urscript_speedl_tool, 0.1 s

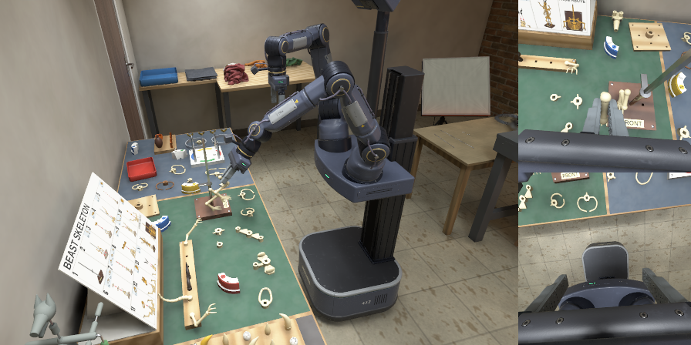R 53 472 1322, 0 100 0, -21 0 98, 110. L -161 664 1079, -63 76 -16, -24 0 97, 10. Base. Camera 849, -2 51 86, 100 5 0

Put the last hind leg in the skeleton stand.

speedl(in_tool([0.000, 0.000, 0.000, 0.00, 0.00, 0.00]), a=5) # right
rq_move(0) # right
speedl(in_tool([-0.058, 0.240, 0.009, 0.00, 0.00, 0.00]), a=5) # left
rq_move(254) # left
set_base([0.000, 0.000, 0.00])
